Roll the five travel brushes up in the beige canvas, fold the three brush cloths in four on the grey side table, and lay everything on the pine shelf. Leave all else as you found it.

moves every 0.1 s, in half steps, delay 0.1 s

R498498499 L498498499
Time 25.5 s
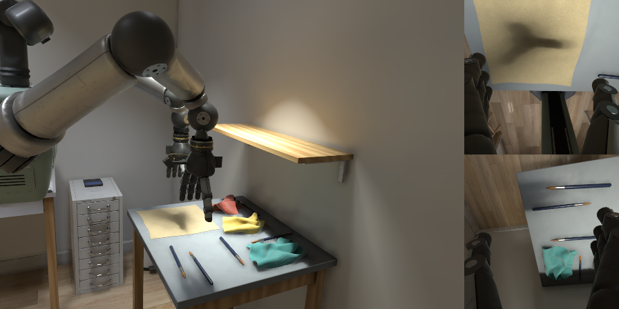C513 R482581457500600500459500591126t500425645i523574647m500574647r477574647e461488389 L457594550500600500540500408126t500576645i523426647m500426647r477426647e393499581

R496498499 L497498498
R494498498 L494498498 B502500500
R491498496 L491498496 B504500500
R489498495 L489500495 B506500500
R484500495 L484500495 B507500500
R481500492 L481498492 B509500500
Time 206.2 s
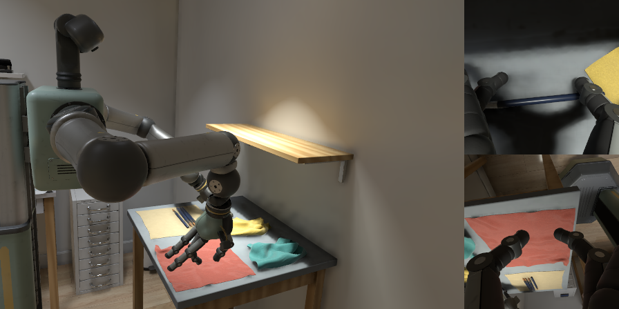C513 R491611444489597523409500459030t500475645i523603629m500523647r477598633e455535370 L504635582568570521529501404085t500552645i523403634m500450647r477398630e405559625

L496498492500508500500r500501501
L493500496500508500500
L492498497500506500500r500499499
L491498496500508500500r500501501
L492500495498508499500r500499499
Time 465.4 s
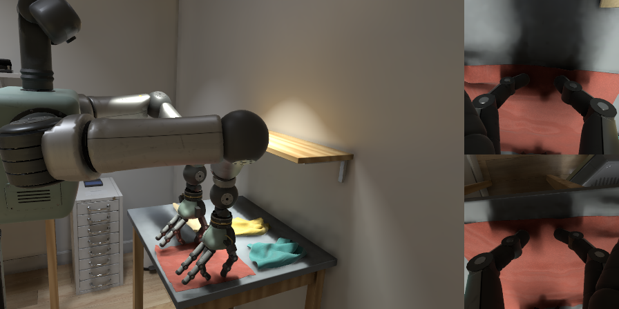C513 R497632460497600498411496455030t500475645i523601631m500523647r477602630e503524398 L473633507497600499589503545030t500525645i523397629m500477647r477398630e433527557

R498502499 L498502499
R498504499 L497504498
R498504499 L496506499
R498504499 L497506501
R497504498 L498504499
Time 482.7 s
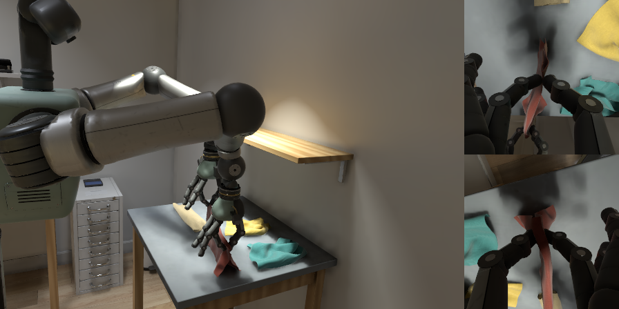C513 R503613467500600500405500468000t500487645i523577645m500504647r477585642e501512400 L487600513500600499591500541000t500510645i523423645m500493647r477415643e429505554

R514464500500490500500
R513466502500492500500
R509472501500494500500
R504480501500494500500
R501490498
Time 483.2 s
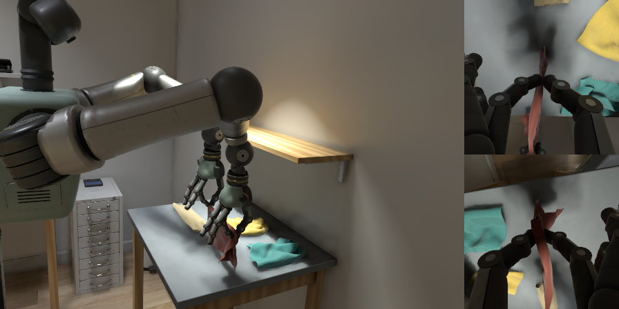C513 R507604467500600500408500461000t500487645i523577645m500504647r477585642e499506399 L487600513500600499591500541000t500510645i523423645m500493647r477415643e429505554

R500496500
hold
hold
hold
hold
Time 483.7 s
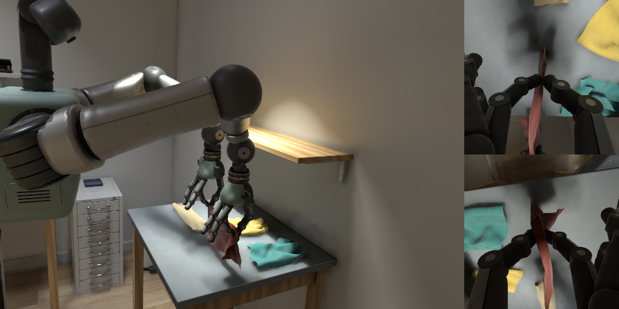C513 R508602468500600500409500459000t500487645i523577645m500504647r477585642e498505399 L487600513500600499591500541000t500510645i523423645m500493647r477415643e429505554

hold
hold
hold
hold
hold
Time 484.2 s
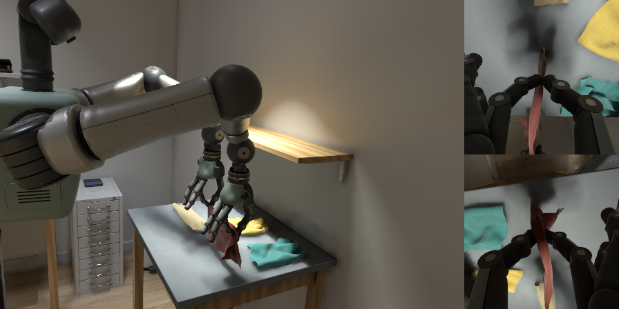C513 R508602467500600500409500459000t500487645i523577645m500504647r477585642e498505399 L487600513500600499591500541000t500510645i523423645m500493647r477415643e429505554

hold
hold
hold
hold
hold
R489496495 L489498495
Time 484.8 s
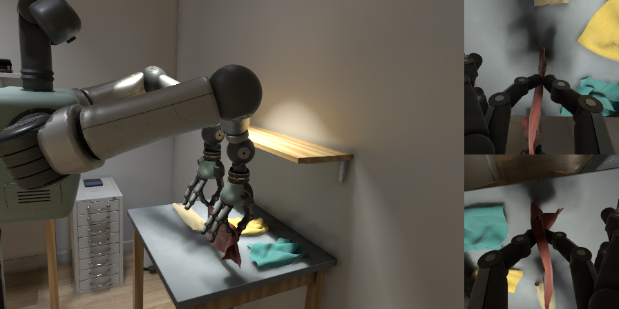C513 R508602467500600500409500459000t500487645i523577645m500504647r477585642e498505399 L487600513500600499591500541000t500510645i523423645m500493647r477415643e429505554

R480492490 L479498491
R471490486 L468496486503502499500
R463488483 L463496483
R460490484 L462496482500500500500
R462492485 L463496483
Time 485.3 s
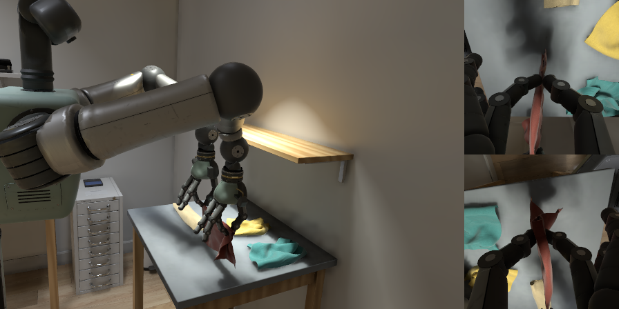C513 R502601465500600500409500459000t500487645i523577645m500504647r477585642e498504396 L482600511500600501592500540000t500510645i523423645m500493647r477415643e428504555

R462494485498500499500 L463498483
R463494483 L462498482e491484499
R462494482 L462498482e490472493
R462496482 L462498482e492480497
R460498481 L460500481
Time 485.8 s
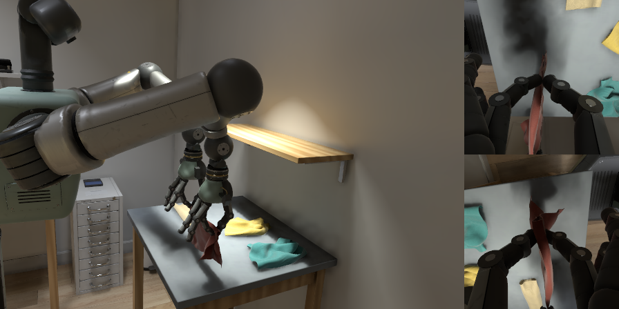C513 R492599461501600500409500459000t500487645i523577645m500504647r477585642e498503392 L472600506500600500591500541000t500510645i523423645m500493647r477415643e424501556

R457500482 L457500482499500502500
R453502481501500503500e498496492 L454502479
R451502480499500504500 L452502478498500503500
R454504479498500503500 L452504478
R457506482498500503500 L457506482498500503500
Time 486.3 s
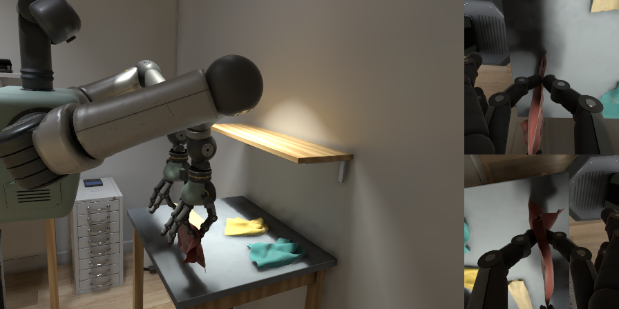C513 R481600455499600499409499460000t500487645i523577645m500504647r477586642e498502389 L460600501499600500591501541000t500510645i523423645m500493647r477415643e423500558

R468508486498500506500 L470508488498500506500
R481510492498500506500 L481510492497500508500
R497518498497500508500 L497518498497500508500
R509526504496500509500 L509526504497500508500
R519532508495500508500 L518534509496500509500
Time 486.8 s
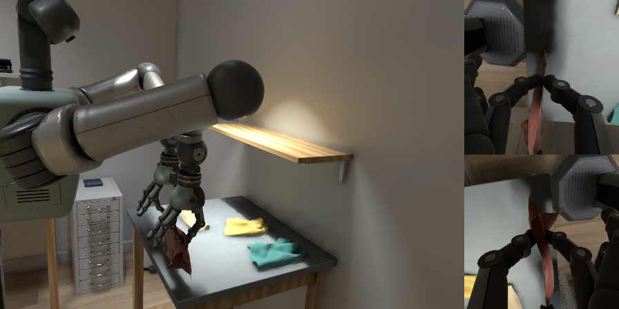C513 R474603452494600497409494460000t500487645i523577645m500504647r477586642e499504390 L454604499494600498591507541000t500510645i523423645m500493647r477415643e424503558

R522536510495500508500 L522536510495500508500
R522536510496500509500 L522536510495500508500e517522492
R523530508497500508500 L522530510496500509500e518520490
R523528508497500508500 L524528511497500508500e520530492
R524526511497500508500 L526526512498500506500e518530495
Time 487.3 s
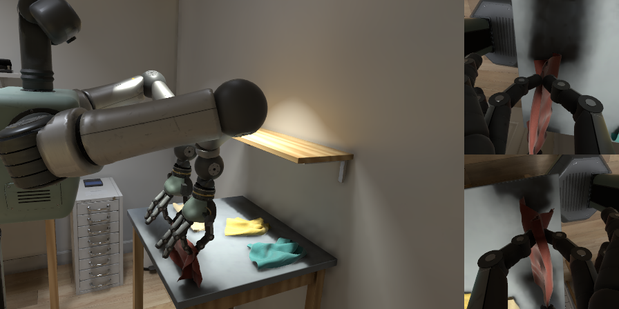C513 R480613455485599493410484460000t500488645i523577645m500504647r477586642e501512394 L460613501485599494590517540000t500510645i523423645m500493647r477415643e428509557

R527526513497500508500 L527526513496500507500
R528526511496500507500 L526526515496500507500
R527526513497500505500 L527526513497500508500
R527524513498500506500 L528524511497500508500
R528524511497500508500 L527524513497500508500
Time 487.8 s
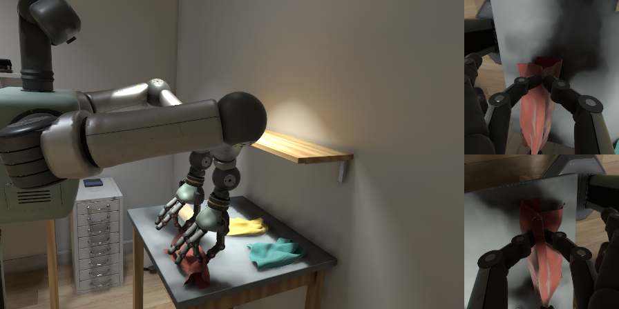C513 R488620459478597490411476461000t500488645i523577645m500504647r477586642e502517400 L467620505478597490589524539000t500510645i523423645m500493647r477415642e433516555

R527526510496500509500 L527524513497500508500
R527524513497500508500 L527524513497500508500
R530524512497500508500 L529524514497500508500
R530522512496500507500e492516549 L530522512496500507500
R528518511496500507500 L530518512497500505500
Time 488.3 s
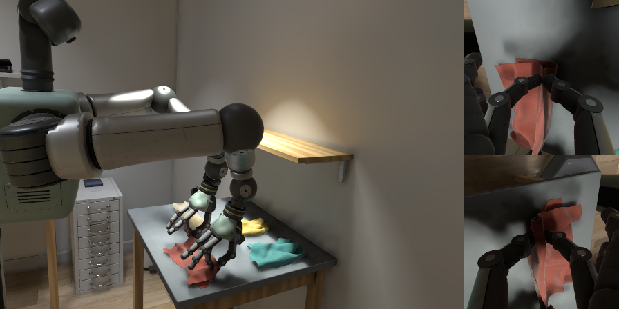C513 R496627462470595487414467462000t500488645i523577645m500504647r477586642e501523408 L476627508470594487586533538000t500510645i523423645m500493647r477415642e439522548

R526514512497500505500 L526514512498500506500
R524512511498500503500 L522512510499500504500
R519508508 L519508508499500502500
R513504506501500503500 L513504506499500502500
hold
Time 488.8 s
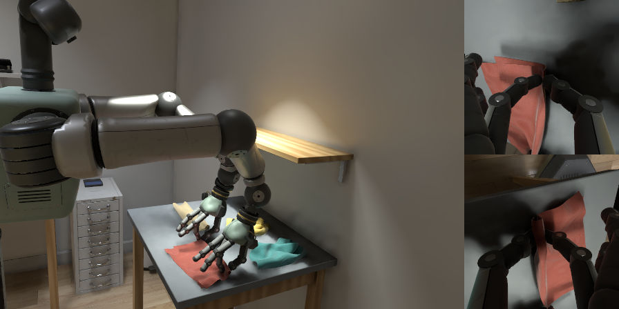C513 R504631465466593484415462463000t500488645i523577645m500504647r477586642e499526418 L483632511465593485585538538000t500510645i523423645m500493647r477415642e445526541

R500500500 L500500500
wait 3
Rt500522488i500503499m500466476r500504497 Lt500477487i500497499m500535476r500497498
Rt500508495i500511495m500486490 Lt500492495i500488494m500515490r500489492
Rt500491499i500521488m500512498r500511492 Lt500511499i500484492m500490498r500483487
Rt500485500m500522499r500517487 Lt500517500i500482489m500481500r500484488
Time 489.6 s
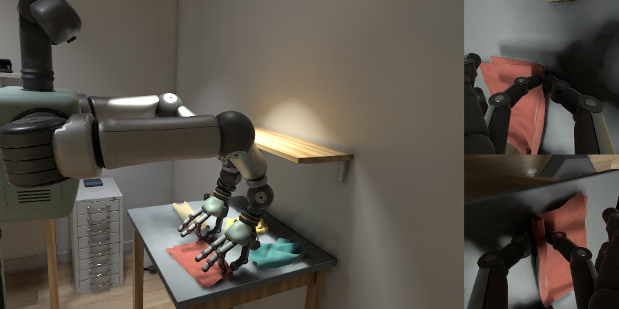C513 R505631466465592484416461463000t500488645i523580644m500504647r477586642e499527419 L484632512465592485584538538000t500511645i523420644m500493647r477414642e446526540

Rt500482501i500516488m500525500 Lt500520500i500486490m500478500r500489491
Rt500487501i500507494m500517501 Lt500513501i500491493m500484501r500493494
Rt500494501i500505496m500507501r500504496 Lt500506500i500493494m500494500
Rm500500501 Li500496497
hold
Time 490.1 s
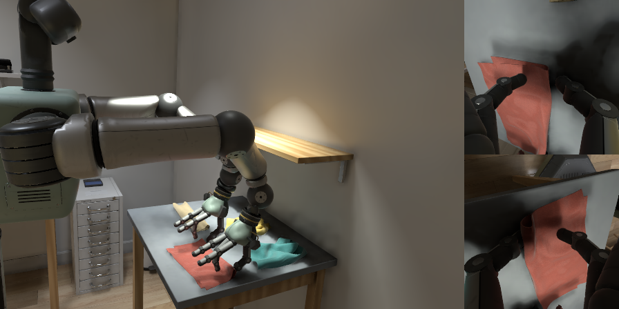C513 R505631466465592484416461463036t500473644i523600631m500527646r477602630e499527419 L484632512465592485584538538036t500527645i523399630m500473646r477398630e446526540

Rm500499500r500501499
hold
Rt500497501 Lt500501501
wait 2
R500490500 L500488500t500502501
R502478501501498496500t500497501 L500478500501500498500
R500466500502498494500t500499500 L500466500501500496500t500501500
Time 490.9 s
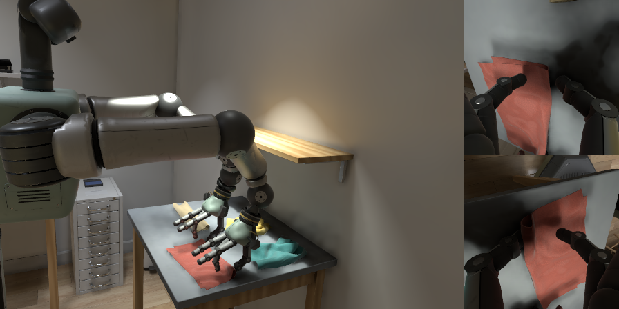C513 R505631466465592484416461463036t500472645i523603629m500526647r477603629e499526419 L484631512465592485584538538036t500528645i523397629m500474646r477397629e446526540

R498460499503500492500t500501500 L497460501503500492500t500500499
R497458498505500489500 L497456501504500491500
R495458497506500487500 L497458498505500489500
R495460497506500487500 L495460497506500487500
R494462498506500487500 L493460496505500484500
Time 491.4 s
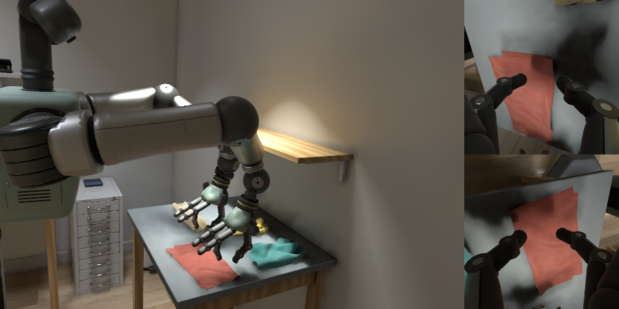C513 R505621466473596487413470461036t500472645i523603629m500526647r477603629e500518412 L484621512472595487587531539037t500528645i523397629m500474646r477397629e441518545

R492466497506500487500 L491466496507500486500
R491470496507500486500 L491470496507500486500
R491476496506500487500 L491478496505500489500
R493482496504500491500 L493482496504500491500
R495490497
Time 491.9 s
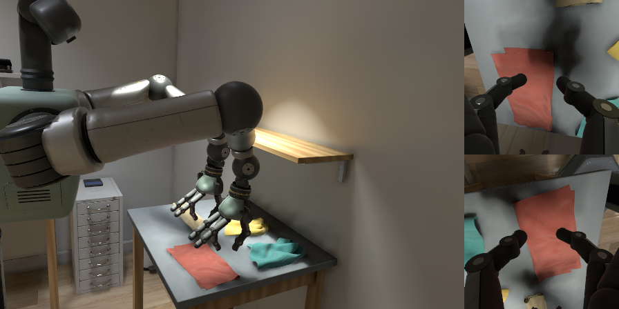C513 R504612466486599493410484460036t500472645i523603629m500526647r477603629e500512404 L483613511485599493590517540037t500528645i523397629m500474646r477397629e435511551

R498496499
hold
hold
R494498501500508500500t500499500m500501500 L493496507
R490498505501516498500t500495500m500505500 L487494516501500498500
